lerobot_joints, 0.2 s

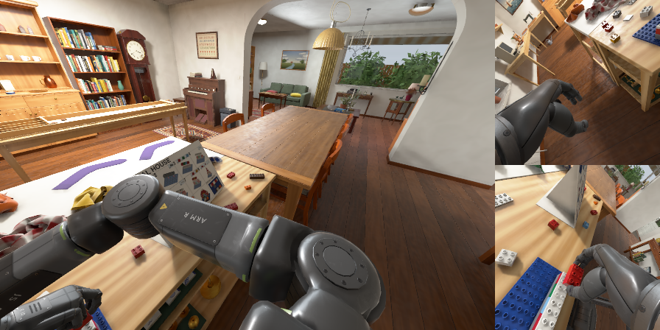R joints 93 -5 -105 71 -94 112 -14, 452 5 103, 0 -1 -100, -1 -100 1, 41, tips 15 18 124, 23 74 125, 6 74 125, -10 43 56, -22 42 51. L joints 65 103 -77 124 71 -40 26, 361 431 131, 0 0 -100, -100 9 0, 42, tips 15 -18 124, 24 -75 125, 7 -75 126, -10 -41 66, -21 -39 60. Torso joints 280. Base. Head -58 30. Camera 65 -73 613, 43 -74 -52, -85 -53 4
{"right_j1.pos": 92.7, "right_j2.pos": -5.5, "right_j3.pos": -105.2, "right_j4.pos": 71.3, "right_j5.pos": -93.6, "right_j6.pos": 111.9, "right_j7.pos": -13.9, "right_grip.pos": 43, "right_thumb_x.pos": 15.2, "right_thumb_y.pos": 17.6, "right_thumb_z.pos": 124.4, "right_index_x.pos": 23.0, "right_index_y.pos": 74.0, "right_index_z.pos": 125.2, "right_middle_x.pos": 6.2, "right_middle_y.pos": 73.9, "right_middle_z.pos": 124.9, "right_ring_x.pos": -10.0, "right_ring_y.pos": 43.2, "right_ring_z.pos": 55.9, "right_little_x.pos": -21.8, "right_little_y.pos": 41.6, "right_little_z.pos": 51.3, "left_j1.pos": 65.4, "left_j2.pos": 102.5, "left_j3.pos": -77.1, "left_j4.pos": 124.1, "left_j5.pos": 71.0, "left_j6.pos": -40.5, "left_j7.pos": 26.1, "left_grip.pos": 44, "left_thumb_x.pos": 14.7, "left_thumb_y.pos": -17.9, "left_thumb_z.pos": 124.3, "left_index_x.pos": 24.1, "left_index_y.pos": -74.8, "left_index_z.pos": 125.1, "left_middle_x.pos": 6.6, "left_middle_y.pos": -75.1, "left_middle_z.pos": 125.6, "left_ring_x.pos": -9.6, "left_ring_y.pos": -40.6, "left_ring_z.pos": 66.0, "left_little_x.pos": -21.0, "left_little_y.pos": -39.4, "left_little_z.pos": 59.7, "t1.pos": 279.6, "forward.pos": 0.0, "left.pos": 0.0, "turn_left.pos": 0.0, "pan.pos": -58.2, "tilt.pos": 29.7}

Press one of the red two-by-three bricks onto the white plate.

{"right_j1.pos": 88.0, "right_j2.pos": -6.6, "right_j3.pos": -101.8, "right_j4.pos": 68.7, "right_j5.pos": -99.1, "right_j6.pos": 114.0, "right_j7.pos": -13.9, "right_grip.pos": 28, "right_thumb_x.pos": 19.0, "right_thumb_y.pos": 54.5, "right_thumb_z.pos": 113.1, "right_index_x.pos": 21.4, "right_index_y.pos": 55.9, "right_index_z.pos": 120.3, "right_middle_x.pos": 6.0, "right_middle_y.pos": 55.6, "right_middle_z.pos": 118.9, "right_ring_x.pos": -10.2, "right_ring_y.pos": 43.5, "right_ring_z.pos": 55.7, "right_little_x.pos": -21.1, "right_little_y.pos": 40.7, "right_little_z.pos": 52.1, "left_j1.pos": 65.4, "left_j2.pos": 102.5, "left_j3.pos": -77.0, "left_j4.pos": 124.2, "left_j5.pos": 71.0, "left_j6.pos": -40.6, "left_j7.pos": 26.2, "left_grip.pos": 44, "left_thumb_x.pos": 14.7, "left_thumb_y.pos": -17.7, "left_thumb_z.pos": 124.3, "left_index_x.pos": 24.1, "left_index_y.pos": -75.4, "left_index_z.pos": 125.1, "left_middle_x.pos": 6.6, "left_middle_y.pos": -75.0, "left_middle_z.pos": 125.6, "left_ring_x.pos": -9.6, "left_ring_y.pos": -40.5, "left_ring_z.pos": 65.7, "left_little_x.pos": -21.2, "left_little_y.pos": -39.5, "left_little_z.pos": 59.5, "t1.pos": 279.5, "forward.pos": 0.0, "left.pos": -0.1, "turn_left.pos": 0.0, "pan.pos": -58.1, "tilt.pos": 29.7}
